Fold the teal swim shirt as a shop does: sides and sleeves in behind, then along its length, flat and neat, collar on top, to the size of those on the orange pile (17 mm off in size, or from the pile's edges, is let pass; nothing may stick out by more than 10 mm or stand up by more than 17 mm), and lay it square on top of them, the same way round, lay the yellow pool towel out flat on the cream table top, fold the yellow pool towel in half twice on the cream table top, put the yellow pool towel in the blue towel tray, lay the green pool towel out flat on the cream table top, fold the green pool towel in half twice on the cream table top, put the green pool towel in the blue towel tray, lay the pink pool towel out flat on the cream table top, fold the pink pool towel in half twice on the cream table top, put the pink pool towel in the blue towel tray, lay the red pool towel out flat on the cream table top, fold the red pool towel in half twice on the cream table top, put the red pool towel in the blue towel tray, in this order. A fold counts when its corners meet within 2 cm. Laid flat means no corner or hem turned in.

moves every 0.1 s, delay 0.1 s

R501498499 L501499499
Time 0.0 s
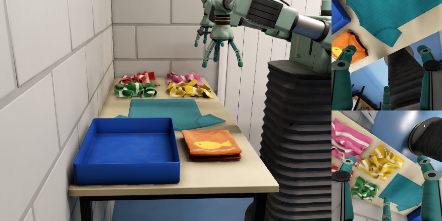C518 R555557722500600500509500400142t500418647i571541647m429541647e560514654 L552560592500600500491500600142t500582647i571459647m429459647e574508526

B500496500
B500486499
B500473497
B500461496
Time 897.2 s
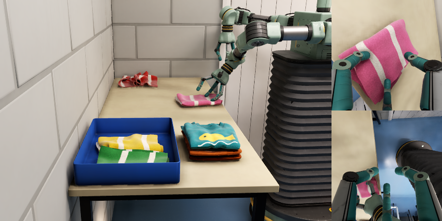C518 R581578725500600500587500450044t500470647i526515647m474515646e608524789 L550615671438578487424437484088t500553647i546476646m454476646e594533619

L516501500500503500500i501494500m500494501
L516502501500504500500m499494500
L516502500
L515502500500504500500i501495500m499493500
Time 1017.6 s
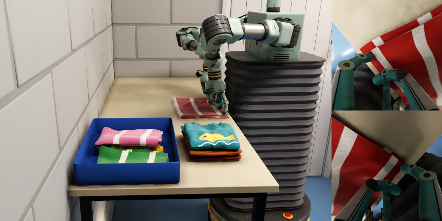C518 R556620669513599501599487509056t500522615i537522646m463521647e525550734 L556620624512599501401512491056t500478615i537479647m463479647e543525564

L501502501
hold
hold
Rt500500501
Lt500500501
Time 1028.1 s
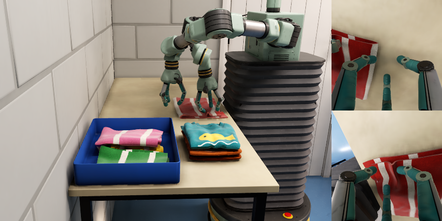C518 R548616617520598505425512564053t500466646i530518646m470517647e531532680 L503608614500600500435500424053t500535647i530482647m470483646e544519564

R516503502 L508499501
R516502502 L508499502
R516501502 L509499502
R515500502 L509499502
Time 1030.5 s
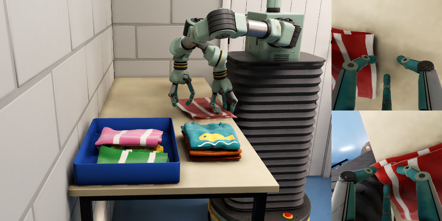C518 R564617617520598504425512564053t500466646i530517647m470517647e532534677 L513608614500600500435500424053t500535647i530482647m470483646e546519560

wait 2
R501498501
R501496501
R500494501i500501500
R500493501 L502499502
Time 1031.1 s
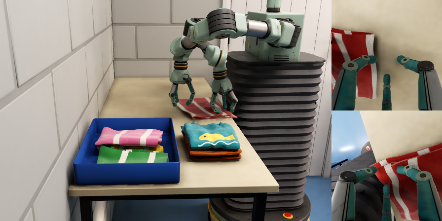C518 R564617617520598504425512564053t500466646i530517646m470517647e532534677 L513608614500600500435500424053t500535647i530482647m470483646e546519560

R500492501 L503499502
R500491501 L504499502500499500500
R499490502 L505499501
R498489503500500501500 L507499501
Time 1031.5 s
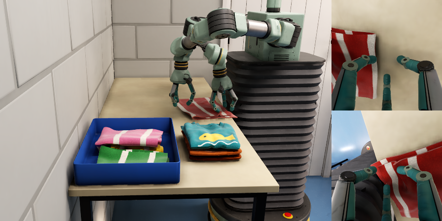C518 R564615617520598504425512564053t500466646i530517646m470517647e532532677 L513608615500600500436500423053t500535647i530482647m470483646e546519560

R496488508500500504500 L511499501500498500500
R495487513499500506500 L515500502
R495488519498500508500 L518501501500496500500e503501495
R495489523498500509500 L521502501500496500500e503499496
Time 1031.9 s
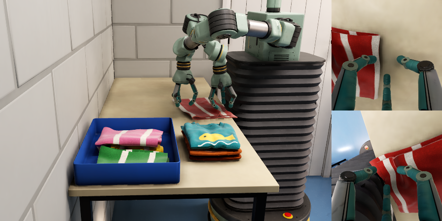C518 R562611620516599504424509564053t500466646i530517646m470517647e531529679 L517608615500600500437500422053t500535647i530482647m470483646e547519559

R495493526498500509500 L523504501500495500500e503503495
R495496528499500508500 L525505501500496500500e504505493
R496498529499500507500 L526507501500496500500e504506493
R496498530499500506500 L526508501500496500500
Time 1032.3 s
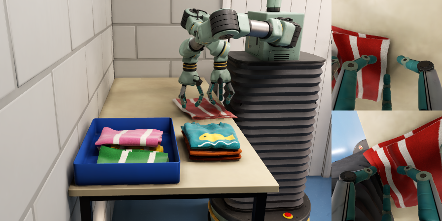C518 R560609628506600502423504564053t500466646i530517646m470517647e530523684 L524610615500600500441500419053t500535647i530482647m470483646e548519557

R497498529499500505500 L524509501500496500500
R497498527499500504500 L521509501500496500500
R499499521499500503500 L517509500
R499499515 L513509500500497499500
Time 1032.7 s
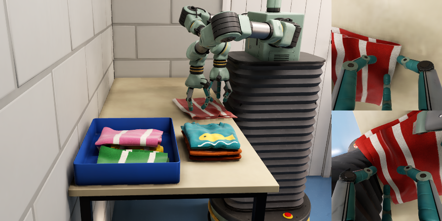C518 R559609636501600501423500564053t500466646i530517646m470517647e528520690 L531613615500600500445500417053t500535647i530482647m470483646e549521555

R500500510 L509508500
R500500507 L506508500
L504506501500499500500
R501500503 L503505501
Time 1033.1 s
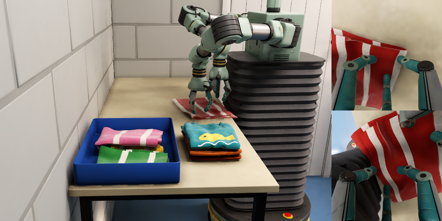C518 R558610639500600501423500564053t500466646i530517646m470517647e527520693 L533616614501600500446501416053t500535647i530482647m470483646e550524555

L503504501
R501500502 L503504501
L502502501
hold
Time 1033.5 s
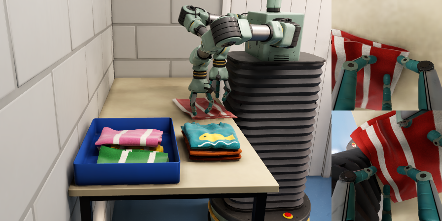C518 R558610640500600501423500564053t500466646i530517646m470517647e527520693 L534618614501600500447501415053t500535647i530482647m470483646e550525555

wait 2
L501500501
L501503501
L501505501
L501506501
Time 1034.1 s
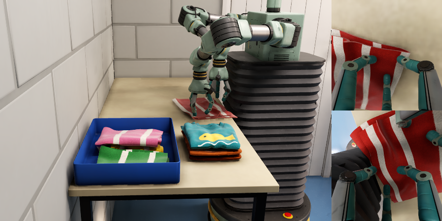C518 R558610640500600501423500564053t500466646i530517646m470517647e527520694 L534619614500600500447501415053t500535647i530482647m470483646e549526555

L501506501
hold
L500503501m500499500
L498501501t500499500i500501500
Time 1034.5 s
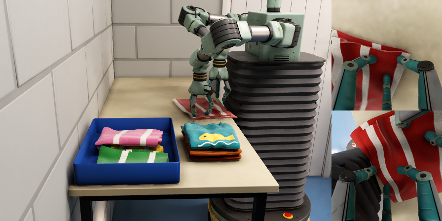C518 R558610640500600501423499564053t500466646i530517646m470517647e527520694 L534620614500600500447500415053t500535647i530482647m470483646e549527555

L495501502500501500500
L491500503500503500500i499501500m499499501
L488500503500504500500
L486500504500504500500m498500501
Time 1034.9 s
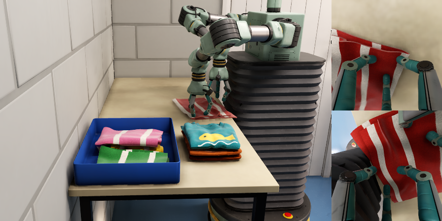C518 R558610640500600501423499564053t500466646i530517646m470517647e527520694 L532620615500600500446500416052t500533646i531483647m471482646e549527556

L485500504500505500500t500501501
L484500505500505500500
L483500505500505501500t500502501i498501500m497500501
L483500505500505501500t500502500
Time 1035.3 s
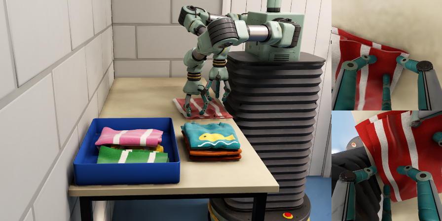C518 R558610640500600501423500564053t500466646i530517646m470517647e527520694 L527620616501600500442500419052t500533647i531483647m471482647e547527558

L484500504500505501500
L485500504500505500500m497501500
L487500503500504500500
L490500503500503500500i499500500
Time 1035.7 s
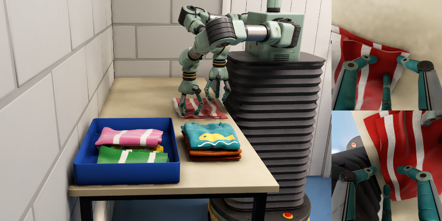C518 R558610640500600501423500564053t500466646i530517646m470517647e527520694 L522620617500600500437500422053t500535647i529483647m470483647e546527560

L493500503500503500500
hold
hold
Lm499500500
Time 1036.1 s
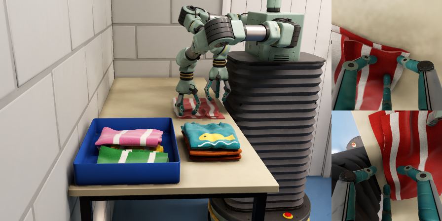C518 R558610640500600501423499564053t500466646i530517646m470517647e527520694 L520620617501600500435500424053t500535647i529483647m470483647e545527561

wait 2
R501499497 Li500500499
R502499491 Li500499500
R502499485500500499500
R503499480500500498500 Lm499499501
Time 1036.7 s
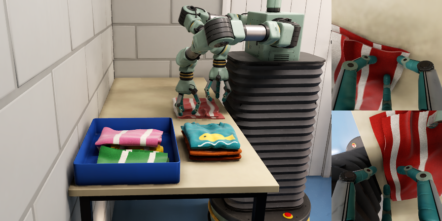C518 R558610638500600501423500564053t500466646i530517646m470517647e527520693 L520620617500600500435500424053t500535647i530483646m470483646e545527562

R503500476499500497500
R503501473499500496500 L501501501
R503502471500500495500
R503503469500500494500 L501500501
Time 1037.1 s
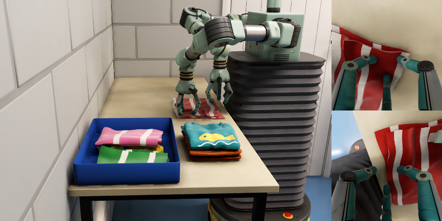C518 R559610630503600500423502564053t500466646i530517646m470517647e528522688 L520620617500600500435500424053t500535647i530483646m470483647e545527562

R502504468500500493500
R501506468500500492500 Li501500500
R500508475500500492500 L501501501
R500510482500500493500
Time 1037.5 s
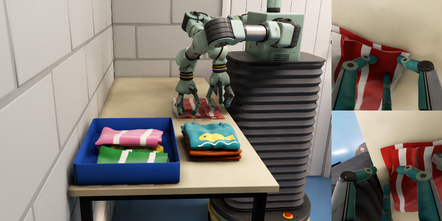C518 R560612620511599501424508564053t500466646i530517646m470517647e530526681 L520620617500600500435500424053t500535647i530483646m470483647e545527562

R500512490 L501500501
R500513495500500497500 Lm499500500
R500510498 Li500500501
hold
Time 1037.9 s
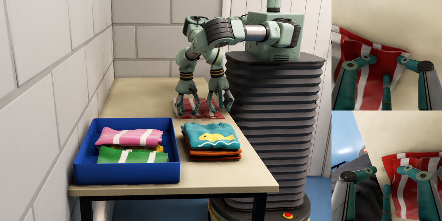C518 R559616616517599501424512564053t500466646i530517646m470517647e531532678 L520620617500600500435500424053t500535647i530483646m470483647e545527562

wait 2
L501501501
Lt500500501
R501499501 L501500501
R501500501
R501502501
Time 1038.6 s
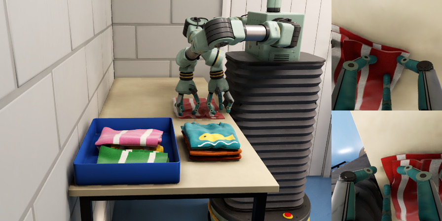C518 R559617616517598501424512564053t500466646i530517646m470517647e532533678 L520620617500600500435500424053t500534647i530483647m470483647e545527562

R501503501 L501501501
R501503501
R502502501 Lt500500499
R503500501 L501500501i501499499
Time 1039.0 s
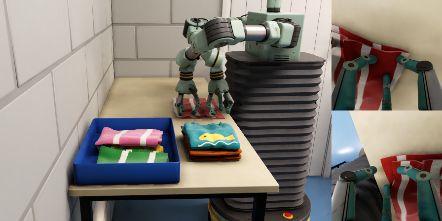C518 R559618616517598501424512564053t500466646i530517646m470517647e532534678 L520620617500600500435500424053t500534647i530483647m470483647e545527562

R505499501
R506499502
R508499502i499499500 Lm498500500
R508499502
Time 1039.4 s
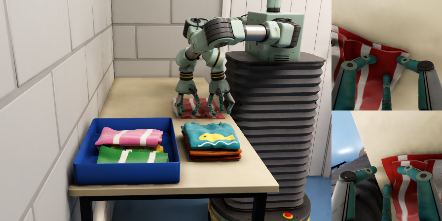C518 R561619616517599501424512564053t500466646i530518646m470517647e532534678 L520620617500600500435500424053t500534646i530482646m470483647e544527562

R508499501 L501501501t500501500
R507499501 Li500500501
Ri499499501 L501500501
hold
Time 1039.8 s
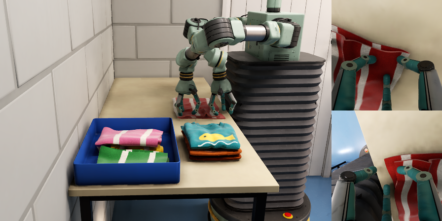C518 R563619616517599501424512564053t500466646i530518646m470517647e532534677 L520620617500600500435500424054t500535646i531482646m470483646e544527562

Lt500500501
Li499501501
L501501500
Ri499498499
L501500501m498499501
R502499501
R503500501 Lt500501500i500501499
R505500501 Lm499500501
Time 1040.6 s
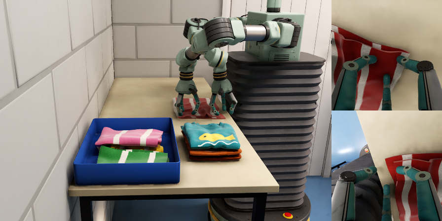C518 R563619616517599501424512564052t500466646i529516647m470517647e532534677 L520620617500600500435500424054t500534647i530483647m470482647e545527562

R506499502
R507499502i500501500
R507499501
R507499501 Li499500500
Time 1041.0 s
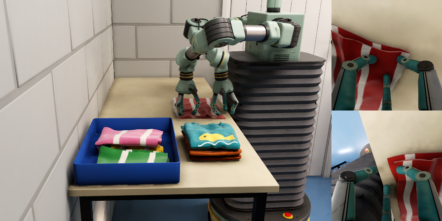C518 R565619616517599501424512564053t500466646i530517647m470517647e532534677 L520620617500600500435500424053t500535647i530483646m470483647e545527562

R507499501
R507499502
R506499501 Lm499500500
hold
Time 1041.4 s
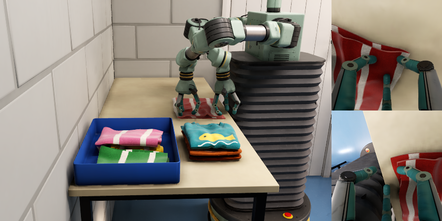C518 R567619616517599501424512564053t500466646i530518647m470517647e533534676 L520620617500600500435500424053t500535647i530483646m470483647e545527562

R503499501
Ri500499500
hold
Li499501500
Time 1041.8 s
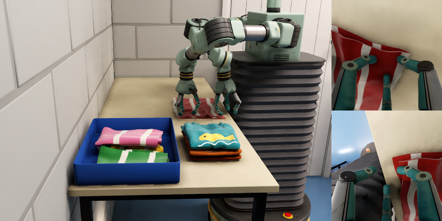C518 R567619616517599501424512564053t500466646i530517647m470517647e533534676 L520620617500600500435500424053t500535647i530483646m470483647e545527562

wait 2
R500496501
R500493501
R497491501 Lm499499499
R495490500
R490491500
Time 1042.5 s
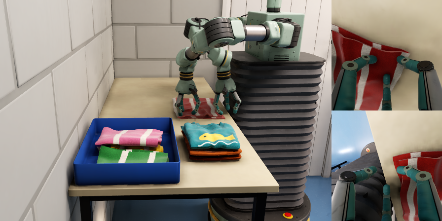C518 R567617616517599501424512564053t500466646i530517647m470517647e533533676 L520620617500600500435500424053t500535647i530483646m470483647e545527562

R487494500
R485497500
R486501500 Lt500500501m500500501
R488504500 Lt500500501
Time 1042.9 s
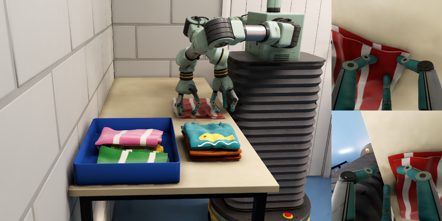C518 R563615616517598501424512564053t500466646i530517647m470517647e532532677 L520620617500600500435500424053t500535647i530483646m470482646e544527562

R491507500 Lt500500501
R495507500 Lt500500499i499500501
R499507500 L501501500t500500499
R502504501
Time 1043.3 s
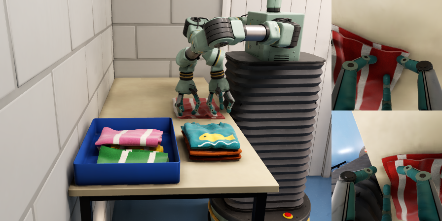C518 R560617616517598501424512564053t500466646i530517647m470517647e532533678 L520620617500600500435500424053t500534647i530483647m470483646e544527562

R505502501 Li499500500m500500501
R507500502 L501500501
R509500502 Lt500501500
R510499502
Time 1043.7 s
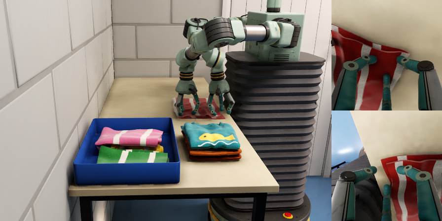C518 R560619616517599501424512564053t500466646i530517647m470517647e532534677 L520620617500600500435500424053t500534646i530483647m470482647e545527562

R510499501
R511499501
R511499501i499500500 Li500500499
R510499501 Lt500501501
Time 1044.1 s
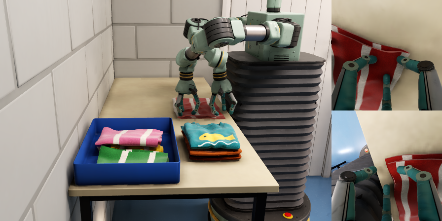C518 R563619616517599501424512564053t500466646i530518647m470517647e532534677 L520620617500600500435500424053t500534646i530483647m470483647e545527562

R508499501
Ri499499500 Lm500500499
hold
Ri499498500 Li499501500
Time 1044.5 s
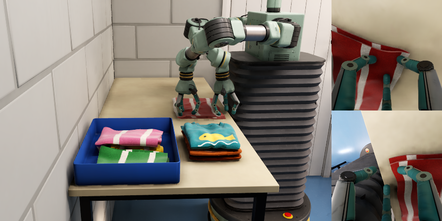C518 R566619616517599501424512564054t500466646i530519647m470517647e533534676 L520620617500600500435500424053t500534647i530482646m470483647e545527562

hold
Ri499498500
Ri499498500
hold
R501496501i499498500 L501498501
R501493501i499498500 L501496501m499500501
R501489501 L501494501
R501487501 L501492500i499501500
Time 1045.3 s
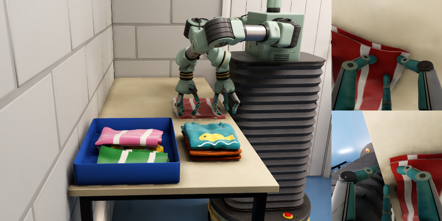C518 R566618616517599501424512564053t500466646i530517647m470517647e533533676 L520620617500600500435500424054t500535647i530483646m470483646e545527562

R500487501i500501500 L501490501m500501500
R498489502500500501500 L501489501t500499500m501500500
R495490502500500503500i501501500 L501488500i501500500
R492492502500500505500 L500488499
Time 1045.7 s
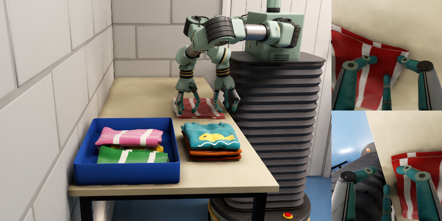C518 R566615616517599501424512564052t500466646i529517647m470517647e532531676 L520618617500600500435500424053t500535647i529483646m469483647e545525561

R489493502499500506500 L498488498500499500500
R486494502499500508500 L497489497
R484495502499500508500 L496490496
R483496502500501509500 L496492496
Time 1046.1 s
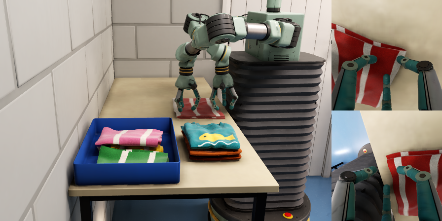C518 R562612616511599501424508564053t500466646i530517647m470517647e532527677 L519614617500600500435500424053t500534647i530483646m470482647e546523560

R484497502500500508500 L496493496500500501500
R487498502500500507500 L497494496
R492498502
R496498502499500503500
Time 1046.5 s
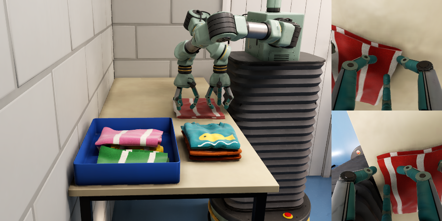C518 R557612617503600501424501564053t500466646i530517647m470517647e533524676 L517612615500600500436500424053t500534647i530483646m470482647e547522559

hold
hold
R501499501
hold
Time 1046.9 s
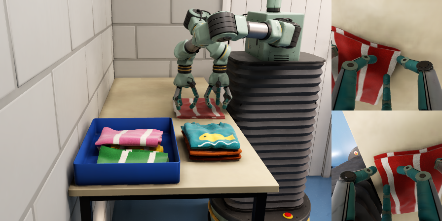C518 R555612617500600500424500564053t500466646i530517647m470517647e533523677 L517612615500600500435500424053t500534647i530483646m470482647e547522559

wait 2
R501501501 L501500501
R501503500 L500502501
R501506500500501500500 L500505501
R501507500 L500507500
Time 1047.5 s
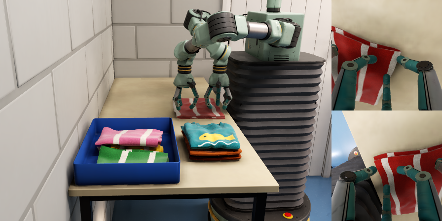C518 R555612617500600500424500564053t500466646i530517647m470517647e533524676 L517612615500600500436500424053t500534647i530483646m470482647e547522559

R501509500 L500508500
R501509500 L500508500
R502510500 L500508500500501500500
R502509500500501500500 L500508500
